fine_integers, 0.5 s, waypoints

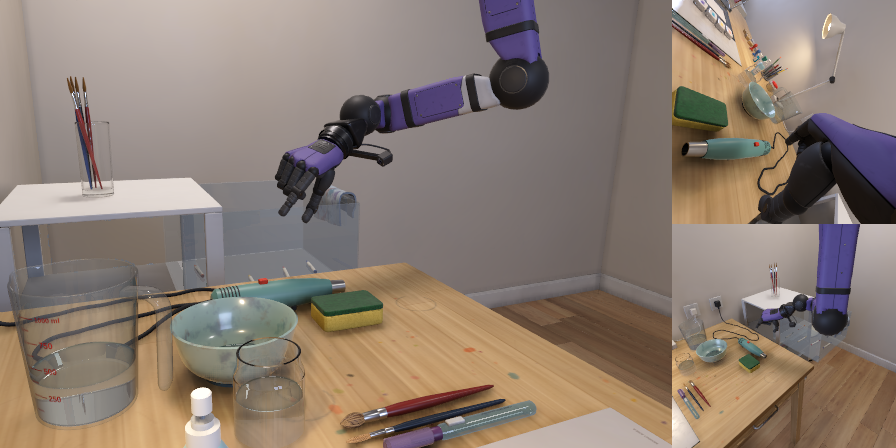R -2 313 138, 3 42 -91, -67 68 29, 49, tips 15 1 122, 15 94 121, 6 36 87, -8 31 78, -18 32 70. Camera -819 601 327, 89 -39 -23, -40 -92 2
-183,31324,13826,-10410,27055,5832,4875,1483,143,12202,1483,9391,12112,604,3644,8658,-828,3126,7815,-1842,3232,7045

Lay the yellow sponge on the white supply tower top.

-10860,27391,9557,-17575,22390,4813,4846,1486,119,12198,1486,9410,12109,603,3633,8727,-841,3050,7705,-1802,3225,7011
